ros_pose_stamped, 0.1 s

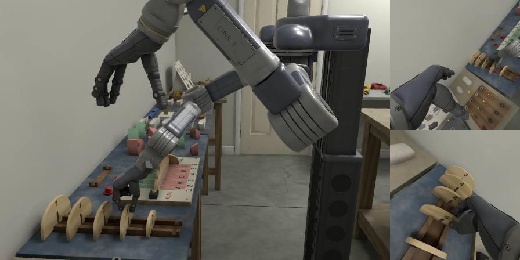R 525 178 38, 0 0 -100, 100 0 0, 6, tips 15 35 125, 24 56 126, 7 57 126, -10 40 66, -22 39 60. L 411 460 421, 0 0 -100, -94 34 0, 96, tips 15 12 123, 21 -106 124, 4 -106 125, -13 -107 122, -28 -104 102. Base. Camera 238 1115 553, 8 -96 -27, -100 -9 -1
right_pose: {position: {x: 0.5250, y: 0.1782, z: 0.0376}, orientation: {x: -0.708, y: -0.706, z: 0.001, w: 0.000}}
right_gripper: {position: 0.0061}
right_thumb: {thumb_x: 0.0146, thumb_y: 0.0352, thumb_z: 0.1253}
right_index: {index_x: 0.0240, index_y: 0.0560, index_z: 0.1258}
right_middle: {middle_x: 0.0065, middle_y: 0.0568, middle_z: 0.1259}
right_ring: {ring_x: -0.0099, ring_y: 0.0401, ring_z: 0.0662}
right_little: {little_x: -0.0215, little_y: 0.0387, little_z: 0.0597}
left_pose: {position: {x: 0.4108, y: 0.4602, z: 0.4207}, orientation: {x: 0.574, y: -0.819, z: 0.002, w: 0.001}}
left_gripper: {position: 0.0960}
left_thumb: {thumb_x: 0.0150, thumb_y: 0.0120, thumb_z: 0.1231}
left_index: {index_x: 0.0211, index_y: -0.1057, index_z: 0.1242}
left_middle: {middle_x: 0.0040, middle_y: -0.1062, middle_z: 0.1253}
left_ring: {ring_x: -0.0125, ring_y: -0.1069, ring_z: 0.1215}
left_little: {little_x: -0.0281, little_y: -0.1044, little_z: 0.1022}
base: {forward: 0.0000, left: 0.0000, turn_left: 0.000}

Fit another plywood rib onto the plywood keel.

right_pose: {position: {x: 0.5251, y: 0.1784, z: 0.0375}, orientation: {x: -0.708, y: -0.706, z: 0.001, w: 0.000}}
right_gripper: {position: 0.0000}
right_thumb: {thumb_x: 0.0166, thumb_y: 0.0493, thumb_z: 0.1203}
right_index: {index_x: 0.0231, index_y: 0.0520, index_z: 0.1239}
right_middle: {middle_x: 0.0055, middle_y: 0.0509, middle_z: 0.1230}
right_ring: {ring_x: -0.0099, ring_y: 0.0401, ring_z: 0.0632}
right_little: {little_x: -0.0205, little_y: 0.0387, little_z: 0.0567}
left_pose: {position: {x: 0.4110, y: 0.4603, z: 0.4207}, orientation: {x: 0.574, y: -0.819, z: 0.002, w: 0.001}}
base: {forward: -0.0002, left: 0.0000, turn_left: 0.000}
